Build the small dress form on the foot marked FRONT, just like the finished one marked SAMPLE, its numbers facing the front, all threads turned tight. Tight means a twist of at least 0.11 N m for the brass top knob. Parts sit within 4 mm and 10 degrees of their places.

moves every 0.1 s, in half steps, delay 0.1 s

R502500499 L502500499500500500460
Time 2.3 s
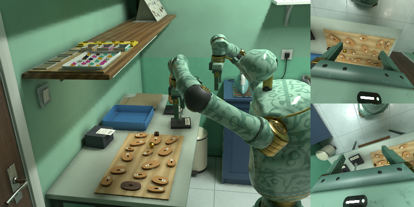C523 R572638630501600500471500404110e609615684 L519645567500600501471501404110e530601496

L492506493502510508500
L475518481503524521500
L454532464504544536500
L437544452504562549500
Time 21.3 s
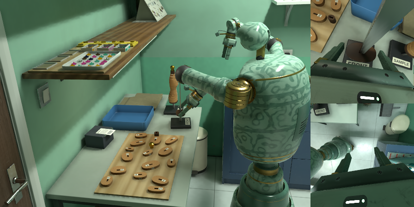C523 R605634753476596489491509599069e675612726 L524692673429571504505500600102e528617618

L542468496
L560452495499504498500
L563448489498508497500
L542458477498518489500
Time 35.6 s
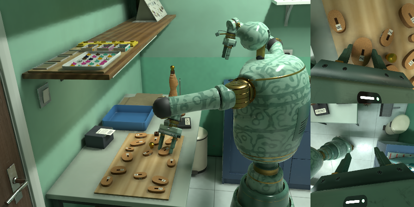C523 R605634753476596489491509599069e675612726 L499707591470587460420500560057e500630548

L503416517500514500500
L505414536501530497500
L508418558502548496500
L512418576503564494500
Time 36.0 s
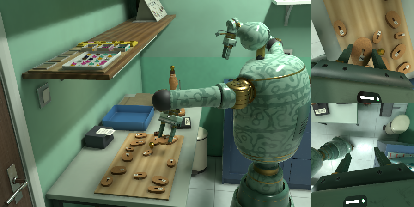C523 R605634753476596489491509599069e675612726 L500691595466587465428500569057e500621548

L515416589503574494500
L518414594504580495500
L520416597502582496500
L523418598501584497500
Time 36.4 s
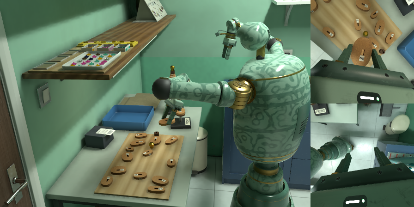C523 R605634753476596489491509599069e675612726 L503673612457589487471500596057e501610554

L523420598501582497500
L525418599501584497500
L527418598502584499500
L530418598503586501500
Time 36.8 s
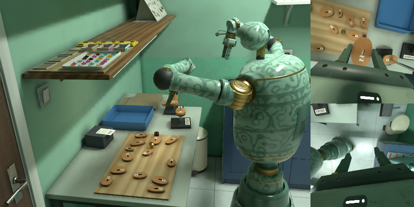C523 R605634753476596489491509599069e675612726 L508656633459590512530501595057e503601559

L530420598504586502500
L533424599506586503500
L535428600508586502500
L537442594508584502500
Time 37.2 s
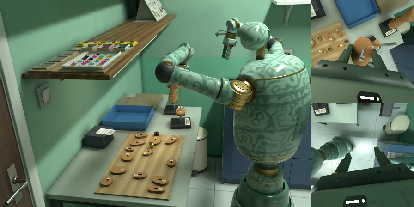C523 R605634753476596489491509599069e675612726 L515639654473589536581501559057e505597566

L537458587507580500500
L532480570506564499500
L522500550504546500500
L513522527502528499500
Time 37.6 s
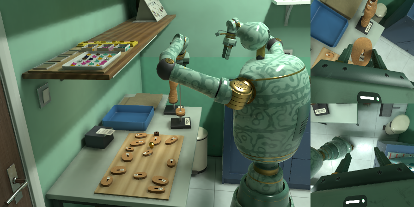C523 R605634753476596489491509599069e675612726 L523630671496587549600500507057e506598576

L507534512502512499500
L504530502
L501518497
L501508497500500500500
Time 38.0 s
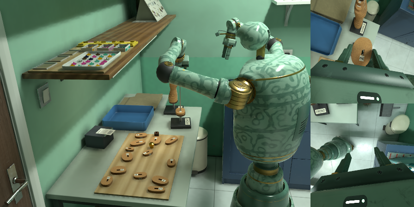C523 R605634753476596489491509599069e675612726 L525635675503587550600500495057e506602579

L502504499
hold
hold
L499498498
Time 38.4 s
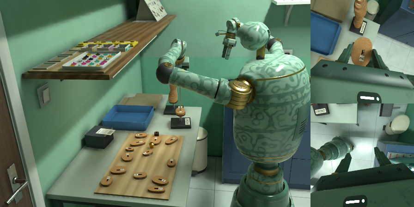C523 R605634753476596489491509599069e675612726 L525637675503587550600500494057e505603579

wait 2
L502500499
L503502498
L503512498
L503520498
L502524499e497504495
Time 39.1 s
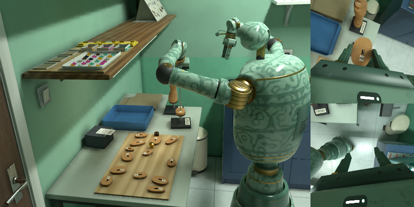C523 R605634753476596489491509599069e675612726 L525638675503587550600500495057e505603579

L502526499e498504497
L501528497504500500500e493520492
L500534500513500499500e486538480
L500546500531500498500
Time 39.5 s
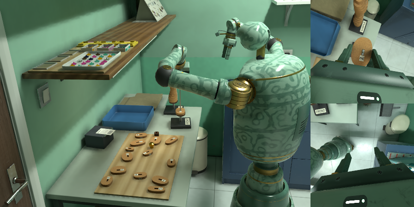C523 R605634753476596489491509599069e675612726 L525644675503585552600500495057e504606578

L499562498546500499500
L501574497540500497500
L502588499524500497500
L502600499
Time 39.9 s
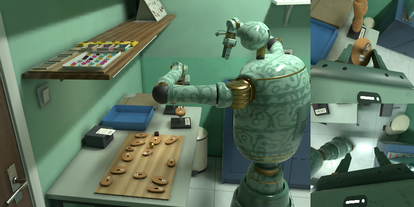C523 R605634753476596489491509599069e675612726 L525658675504569572600500495058e500621567

L500604500498500501500
L500600500494500501500
L500588500493500500500e505534513
L500564500496500500500
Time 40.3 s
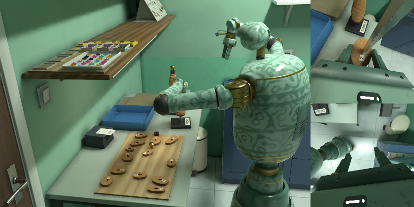C523 R605634753476596489491509599069e675612726 L525679675504569572600500495058e501634567

L500538500498500501513
L501518497
hold
hold
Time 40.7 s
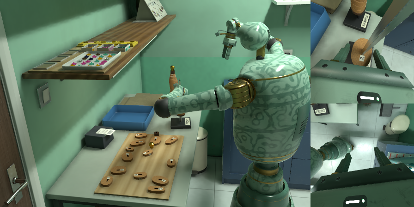C523 R605634753476596489491509599069e675612726 L525687675504570571600500495070e501638568

L500498500
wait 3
L500482479
L497464455
L495450436497498499500
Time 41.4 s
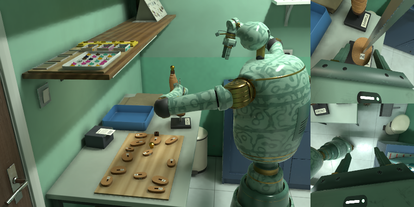C523 R605634753476596489491510599069e675612726 L525684673504570571600500495070e501638566

L492450431493492500500
L480464442486478499500
L467482456478462499500
L453498463469440495500e497462523
